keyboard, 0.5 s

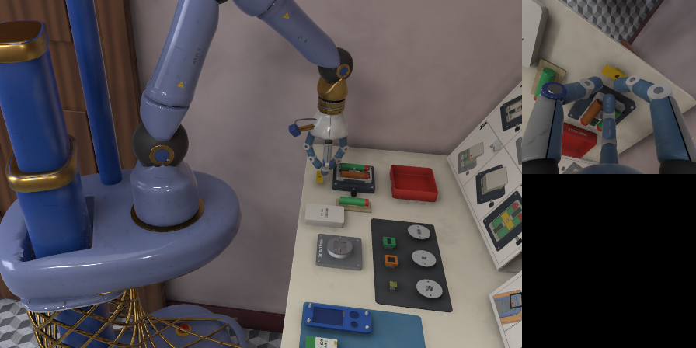R 161 630 1009, -1 100 0, 9 0 100, 17, tips 0 -18 145, 14 8 144, -13 8 144. Base. Camera 681, 1 54 84, 100 -2 0

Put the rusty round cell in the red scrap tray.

> d67 r3 w5 i2 e3 l1 z14
